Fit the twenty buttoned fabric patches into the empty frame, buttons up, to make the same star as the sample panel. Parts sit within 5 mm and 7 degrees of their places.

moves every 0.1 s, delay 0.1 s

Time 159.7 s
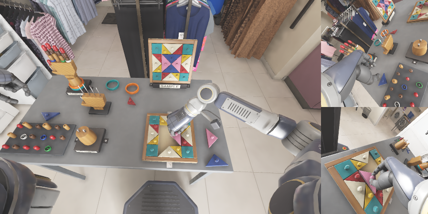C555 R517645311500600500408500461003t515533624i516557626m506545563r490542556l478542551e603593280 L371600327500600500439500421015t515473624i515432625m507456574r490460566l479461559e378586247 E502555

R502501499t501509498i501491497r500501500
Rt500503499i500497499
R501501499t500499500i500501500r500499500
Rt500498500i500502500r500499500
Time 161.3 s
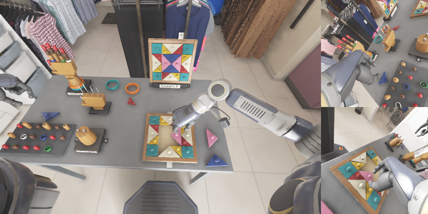C555 R527634311500600500402500480015t515526624i515568625m507544572r490540565l478540558e613588270 L367611331500600500442500418015t515473624i515432625m507456574r490460566l479461559e381590249 E502555

R553485505500524500500m500500502e523494452 L486542512500497501500
R553487505500524500500l500499501e518494453 L486542512501497501500
R553487505500524500500e513494455 L486542511501496500500
R552487504500524500500e509494458 L487540510500497500500
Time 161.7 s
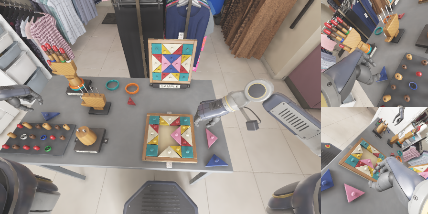C555 R550627314500600500402500517015t515526624i515568625m507544574r490540566l479539559e621586248 L361630336500600500446500416015t515473624i515432625m507456574r490460566l479461559e383594254 E502555

R553487504500524500500e506493462 L491531506500498501500
R553487505500525499500e504493467 L496520503500498501500
R553486505500525499500e502492471 L499508501
R553487505500524500500e501492475 L500501500
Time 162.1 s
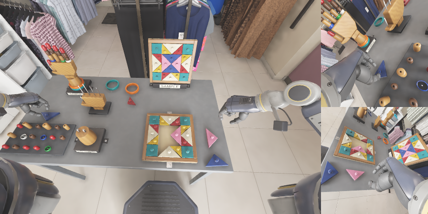C555 R573621316500600500415500553015t515526624i515568625m507544575r490540566l479539560e623583232 L357642339500600499449499414015t515473624i515432625m507456574r490460566l479461559e385596257 E502555

R553487505500524500500e501490478 L500499499
R551488504500523500500
R540494503500518499500
R526500502500513499500
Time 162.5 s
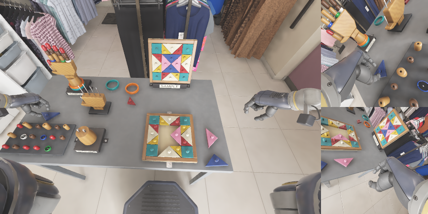C555 R596616319499600500439499579015t515526624i515568625m507544575r490540566l479539560e623580224 L357642339500600499449499414015t515473624i515432625m507456574r490460566l479461559e384596257 E502555

R513501501500507500500
hold
hold
hold
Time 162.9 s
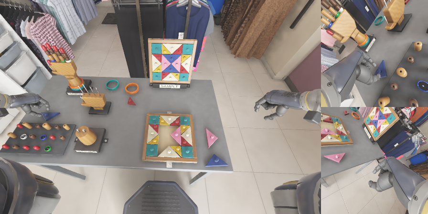C555 R601616319500600500446500584015t515526624i515568625m507544575r490540566l479539560e623580223 L357642339500600499449499414015t515473624i515432625m507456574r490460566l479461559e384596257 E502555

hold
hold
R499500499
hold
hold
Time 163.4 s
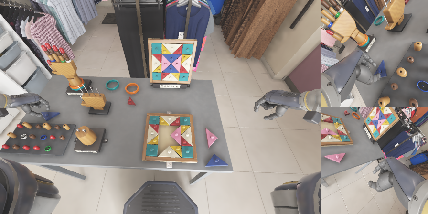C555 R600617319500600500446500584015t515526624i515568625m507544575r490540566l479539560e623580223 L357642339500600499449499414015t515473624i515432625m507456574r490460566l479461559e384596257 E502555

hold
L500505500
L500512500
L501513500
L501511500t500496500i500503500
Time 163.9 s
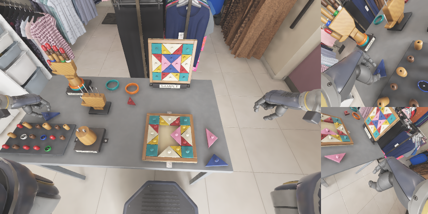C555 R600617319500600500446500584015t515526624i515568625m507544575r490540566l479539560e623580223 L357646340500600499449499414015t515473624i515432625m507456574r490460566l479461559e385597258 E502555

L500506499t500495500i500504500
L500502499i500504500
Lt500496500i500504500
Lt500496500i500504500
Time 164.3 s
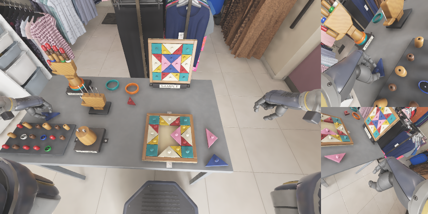C555 R600617319500600500446500584015t515526624i515568625m507544575r490540566l479539560e623580223 L357648340500600500449500414009t515469624i515435625m507456574r490460566l479461559e386597258 E502555

Lt500501500i500505500
Li501505500
R500500499 Li501506500
Li501506500
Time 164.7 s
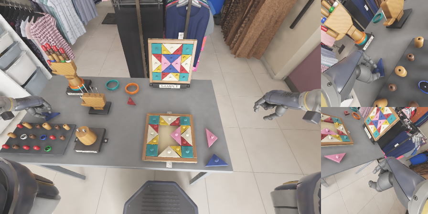C555 R600617319500600500446500584015t515526624i515568625m507544575r490540566l479539560e623580223 L357648340500600500449500414007t515470625i516439626m507456574r490460566l479461559e386597258 E502555

L500499498i500506500
L500491498i501506500
L500479499t500497500i500503499
L502466499t501492498i501506497m500500499r500500499l500500499e493489495
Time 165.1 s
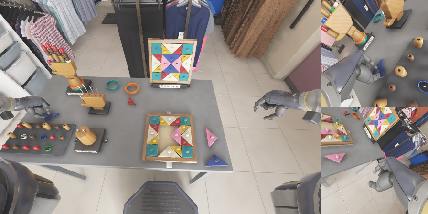C555 R600617319500600500446500584015t515526624i515568625m507544575r490540566l479539560e623580223 L357645340500600499449500414006t515471625i516444627m507456574r490460566l479461559e385596257 E502555

L507459498t501487497i501509496m500500497r500500497l500500497e492489493
L518462497t501487496i502510496e496496490
L530471496t501487497i502511496m500500497r500500497e500504487
L540481494i502512496m500500497r500500497l501499498
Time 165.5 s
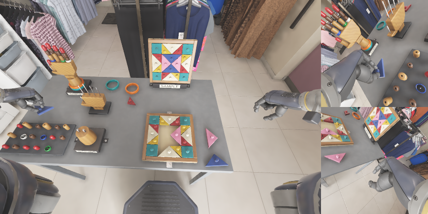C555 R600617319500600500446500584015t515526624i515568625m507544575r490540566l479539560e623580223 L362630339500600500449499414003t515468624i516445625m507456572r490460563l479461557e383595253 E502555

L548488493m500500497l501499498
L552493493m500500497r500500497l501499498
L554497492501501499500m500500497r500500497l500500498e511518488
L554499492e511516490
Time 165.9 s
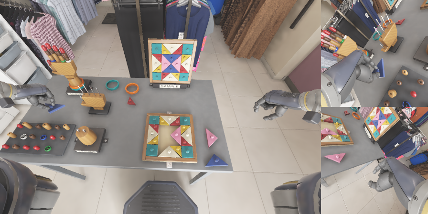C555 R600617319500600500446500584015t515526624i515568625m507544575r490540566l479539560e623581223 L384625336500600500449500414003t515468625i516445626m507456568r490460560l479460554e387603246 E502555

L554499492m500500497r500499498l500500498
L554499492
L554500492t502488496m500500497r499499498l500499498
L554500493499501500500e510510502
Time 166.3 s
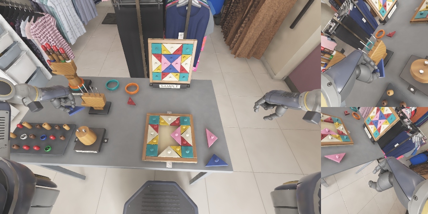C555 R600617319500600500446500584015t515526624i515568625m507544575r490540566l479539560e623580223 L408625333500600500449500414003t515468625i516445626m507456565r491459558l479460552e394610244 E502555

L553499493e509508504
L553499492m500499499r500498499l500499499e510509506
L553500492e510509509
L553500492e510508512
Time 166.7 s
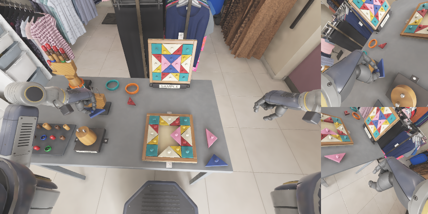C555 R600617319500600500446500584015t515526624i515568625m507544575r490540566l479539560e623581223 L432625330500600500448499414004t515468624i516445626m507455563r490458556l478458551e398614247 E502555

L553499492500501499500e510507516
L553499492e510506520
L553500493e511504524
L553500493e513502528
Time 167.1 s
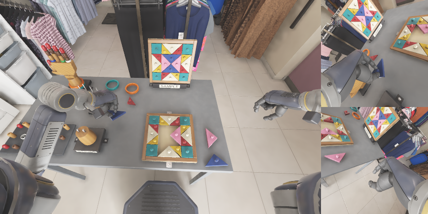C555 R600617319500600500446500584015t515526624i515568625m507544575r490540566l479539560e623580223 L455625327500600499447500415004t515468624i516445626m507455563r490457556l478458550e402616256 E502555

L553499492e515501531
L553500492e517500535
L553500492e521498537
L553501492e525497536
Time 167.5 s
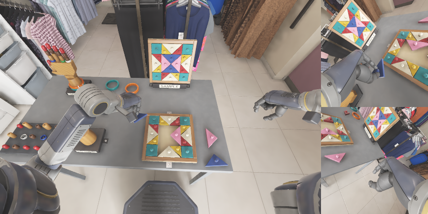C555 R600617319500600500446500584015t515526624i515568625m507544575r490540566l479539560e622580223 L479625323500600499447499415004t515468624i516445626m507455563r490457556l478458550e410616271 E502555

L552504492501501500500e529497534
L549510492e530499527
L545515493e528501518
L534522494e520504505
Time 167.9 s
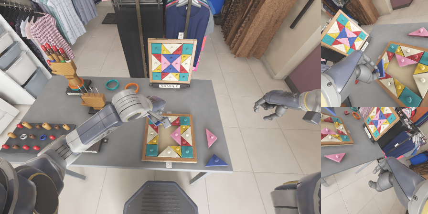C555 R600617319500600500446500584015t515526624i515568625m507544575r490540566l479539560e622580223 L502628320499600500447499415004t515468624i516445626m507455563r490457556l478458550e423615283 E502555

L522528496e511508495
L510527498
L503522498
L500513499500500499500
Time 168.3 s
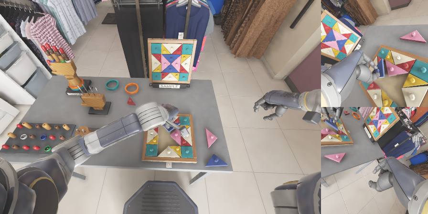C555 R600617319500600500446500584015t515526624i515568625m507544575r490540566l479539560e622580223 L510640319499600500447500415004t515468624i516445626m507455563r490457556l478458550e426619280 E502555

hold
hold
hold
hold
L498499499
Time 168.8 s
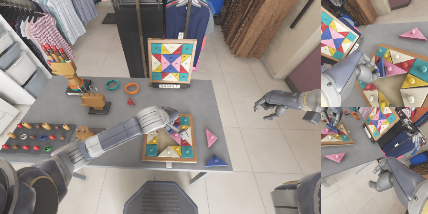C555 R600617319500600500446500584015t515526624i515568625m507544575r490540566l479539560e622580223 L511642319500600500447500415004t515468624i516445626m507455563r490457556l478458550e425620279 E502555

L497499499
hold
hold
hold
L499500501500497500500
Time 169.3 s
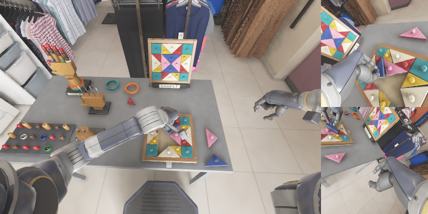C555 R600617319500600500446500584015t515526624i515568625m507544575r490540566l479539560e622580223 L510642319500600500447500415004t515468624i516445626m507455563r490457556l478458550e425620278 E502555

L499502502500494500500
L499505501
L499507500
L499507500
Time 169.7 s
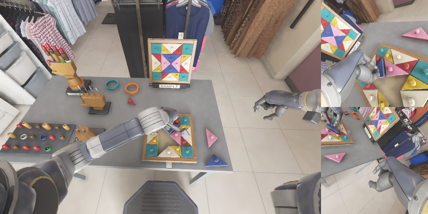C555 R600617319500600500446500584015t515526624i515568625m507544575r490540566l479539560e622580223 L510643320500600500451500413004t515468624i516445626m507455563r490457556l478458550e426621277 E502555

L499506500500499500500
L499503501
Lt502491498i502509497
L499500500t501497499i501503499
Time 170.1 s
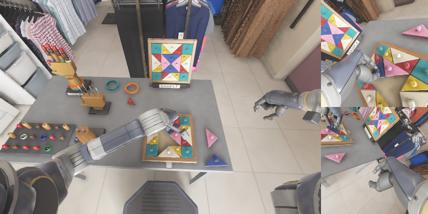C555 R600617319500600500446500584015t515526624i515568625m507544575r490540566l479539560e622580223 L510646320500600499452500412004t515468624i516445626m507455563r490457556l478458550e426621276 E502555

L499501500t500501500i500499500
Lt500502500i499498500
Lt500503500i499496500
L499500499t500504500i499495500
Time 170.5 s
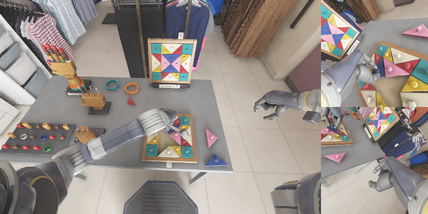C555 R600617319500600500446500584015t515526624i515568625m507544575r490540566l479539560e622580223 L510646321500600500452500412007t515471624i516443626m507455563r490457556l478458550e426621276 E502555

Lt500505500i499489500m500502503r500500503l500502504
Lt500502500i499489500m500501503r500501504l500501503
Lt500498500i499490499m500501507r500502507l501502506
Li499496499m500500504r500501504l501501503
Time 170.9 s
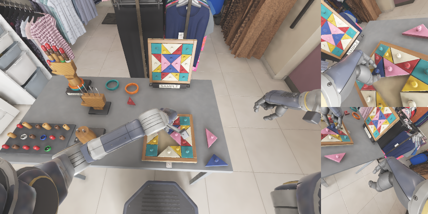C555 R600617319500600500446500584015t515526624i515568625m507544575r490540566l479539560e622580223 L510646321500600500452500412016t515475624i515433625m507456565r490458559l478459553e426621276 E502555

L500498499t500499500i500499500r500499504l500500502
L499490499i500502501m499500502r500500502l500500502
L497482501501499500500t500501500r500500502
L489479508501496500500i500502500m500500502e497492511
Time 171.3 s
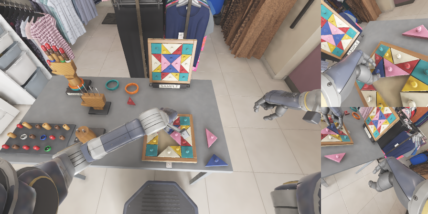C555 R600617319500600500446500584015t515526624i515568625m507544575r490540566l479539560e622580223 L510643321500600500452500412014t515473624i515431626m506456570r490459564l478460557e426620278 E502555

L478480516500493500500m500500502r500501501l500500502e492492508
L467487524499491500500m500500502r500501501e487495501
L461494529500489500500m500500502r500501501e485497495
L458498531500489500500m500500502r500500501e485498493
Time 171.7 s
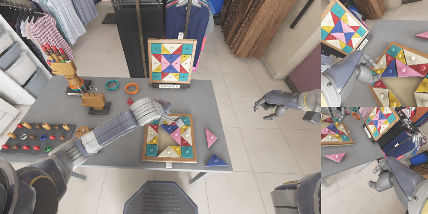C555 R600617319500600500446500584015t515526624i515568625m507544575r490540566l479539560e622580223 L499636329500600500463500407014t515473624i515432625m506457572r490460565l478460559e421618279 E502555

L459500531500489500500m500500502r500500501l501501500e486497493
L459500531500489500500e487496496
L458499531501489500500e488495498
L458500531501489500500
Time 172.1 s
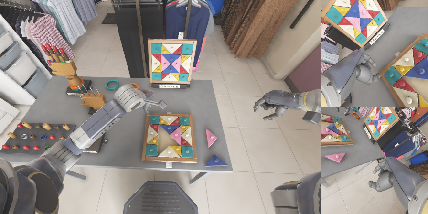C555 R600617319500600500446500584015t515526624i515568625m507544575r490540566l479539560e622581223 L481636343500600499479499402014t515473624i515432625m506457574r490460566l479461559e415616277 E502555

L459500531500489500500
L460503530500489500500
L463508528501490500500
L473513519501492501500
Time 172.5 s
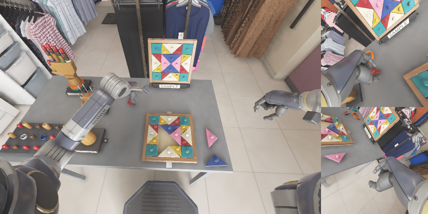C555 R600617319500600500446500584015t515526624i515568625m507544575r490540566l479539560e622580223 L464638357501600499496499400014t515473624i515432625m506457574r490460566l479461559e413615277 E502555

L486513510500494501500
L495509503e499499499
hold
L499500499501500500500
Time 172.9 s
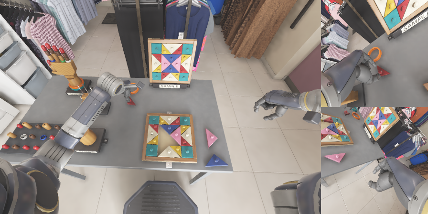C555 R600617319500600500446500584015t515526624i515568625m507544575r490540566l479539560e622581223 L458643362500600499503499400014t515473624i515432625m506457574r490460566l479461559e412615276 E502555

L500499499
L500500499
L501505498
L501511498
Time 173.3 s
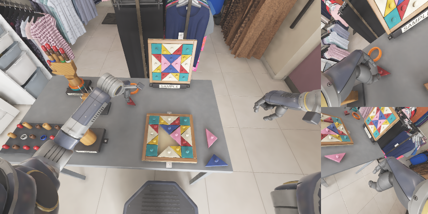C555 R600617319500600500446500584015t515526624i515568625m507544575r490540566l479539560e622581223 L458643362500600500503500400014t515473624i515432625m506457574r490460566l479461559e413615275 E502555

L500513498
L499511499t500496500i500504500
L499506499t500495500i500505500
L500502499t500495500i500505500
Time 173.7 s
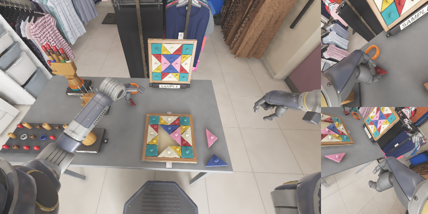C555 R600617319500600500446500584015t515526624i515568625m507544575r490540566l479539560e622581223 L458648361500600500503500400012t515472624i515434625m506457574r490460566l479461559e414617273 E502555

Lt500495500i500505500
L499500499t500496500i501505500
Lt500495500i501506500
Lt500501500i501506500
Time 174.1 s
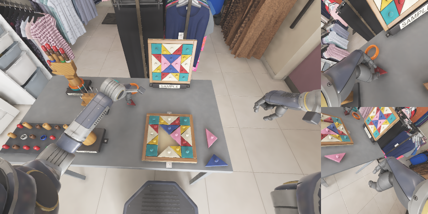C555 R600617319500600500446500584015t515526624i515568625m507544575r490540566l479539560e622581223 L458648362500600500503500400004t515467625i516440626m506457574r490460566l479461559e414617273 E502555

hold
Lt500494498i500505498r500500499
L500499499t501488497i501508497m500500497r500500497l500499498
L500491499t501484495i501510496l501500497
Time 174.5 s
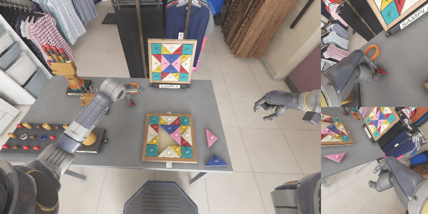C555 R600617319500600500446500584015t515526624i515568625m507544575r490540566l479539560e622581223 L458648361500600500503500400003t515468625i516442626m506457574r490460566l479461559e414617273 E502555

L500481499t501486496i502510496m500500497r500500497
L500472497500503500500i502512496m500500497r500500497l501500497
L503468493500506500500m500500497r500500497e491489510
L512476481500513500500m500500497r500500497l500500498e491494501
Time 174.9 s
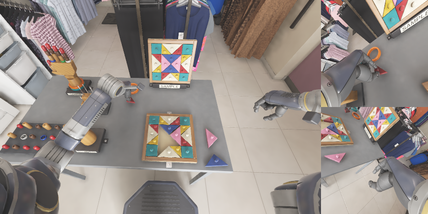C555 R600617319500600500446500584015t515526624i515568625m507544575r490540566l479539560e622581223 L459639361500600500500500400002t515465624i516442626m506456570r490460562l479461556e411614277 E502555

L521486468500521500500m500500497r500500497l500500498e493502490
L525494459500525500500e495506484
L527498456499526500500m500500497r500499497l500499498e496507482
L528499457499526499500e497506484
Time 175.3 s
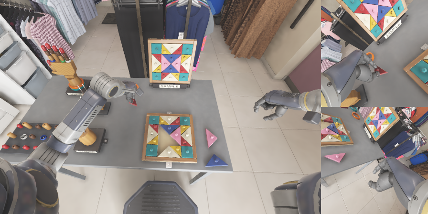C555 R600617319500600500446500584015t515526624i515568625m507544575r490540566l479539560e622580223 L468634346499600500468500405002t515465624i516442626m507456567r491460559l479461553e409616271 E502555

L528500457500526499500m500500497e498505487
L528501456500527500500
L528500456499527500500m500499498r499499499l500499499
L528499457499526500500
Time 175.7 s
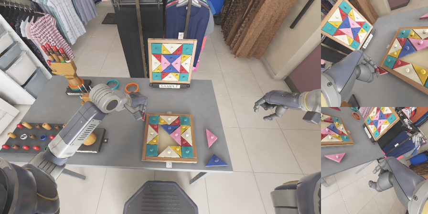C555 R600617319500600500446500584015t515526624i515568625m507544575r490540566l479539560e622580223 L481634327500600500433500426002t515465624i516442626m507456564r491459557l479460552e408618266 E502555

L528500457500526500500
L528500456500526499500r500498499l500499499e500498504
L527501457499526499500
L524507462499524500500
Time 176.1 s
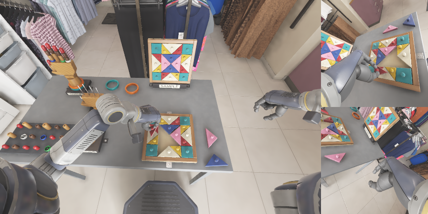C555 R600617319500600500446500584015t515526624i515568625m507544575r490540566l479539560e622580223 L494634308500600500409500458002t515465624i516442626m507455563r490458556l478458551e409617267 E502555

L520513468500521500500
L511517481500514500500
L503518493500506499500
L499512499
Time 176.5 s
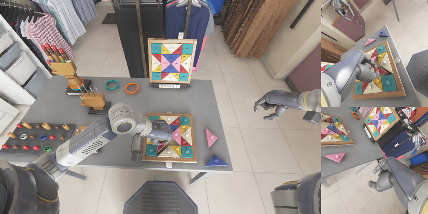C555 R600617319500600500446500584015t515526624i515568625m507544575r490540566l479539560e622580223 L501640297499600500401499483002t515465624i516442626m507455563r490457556l478458550e409618266 E502555

hold
hold
hold
L499500499
L499501498500499500500
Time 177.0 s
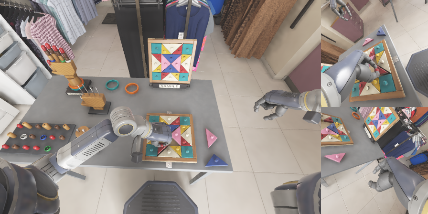C555 R600617319500600500446500584015t515526624i515568625m507544575r490540566l479539560e622580223 L501642297500600500401500484002t515465624i516442626m507455563r490457556l478458550e409618265 E502555

L499504499
L499507499
L499507498
L498506497
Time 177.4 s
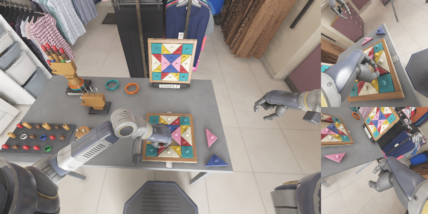C555 R600617319500600500446500584015t515526624i515568625m507544575r490540566l479539560e622580223 L501644297500600500401500483002t515465624i516442626m507455563r490457556l478458550e409619264 E502555

L498503496
L498501496t501491498i501509497
L498501498t500497499i500503499
Lt500501500i500499500
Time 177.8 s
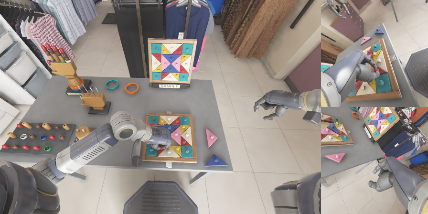C555 R600617319500600500446500584015t515526624i515568625m507544575r490540566l479539560e622580223 L500646296500600500401500483003t515466625i516441626m507455563r490457556l478458550e408619262 E502555

Lt500502500i500498500
Lt500503500i500497500
Lt500504500i499496500
Lt500505500i499494500m500501505r500502504l500502504
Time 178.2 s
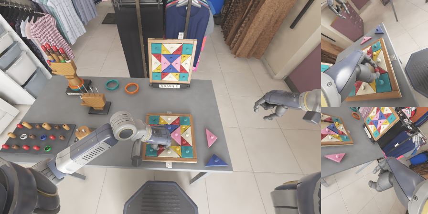C555 R600617319500600500446500584015t515526624i515568625m507544575r490540566l479539560e622580223 L500646296500600500401500483008t515469625i516438626m507455563r490457556l478458550e408619262 E502555

Lt500503500i499496500m500501504l500501503
Lm500501508r500502507l501502506
L499498499t500502500i500498500r500500504l501501503
L499490499m499499504r500500503l500500502
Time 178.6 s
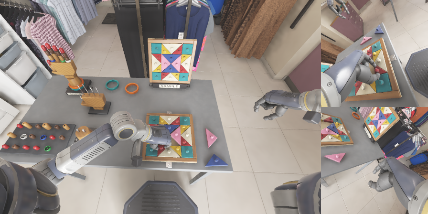C555 R600617319500600500446500584015t515526624i515568625m507544575r490540566l479539560e622580223 L500645296500600500401500483012t515472625i515434626m507457570r490459562l479460556e408619262 E502555

L502481498m499500502r500500502l500500502
L515479496500501500500m500500502r500500502
L529482493500502500500m500500502r500500502
L542489490500502500500m500500502r500500502l500500502
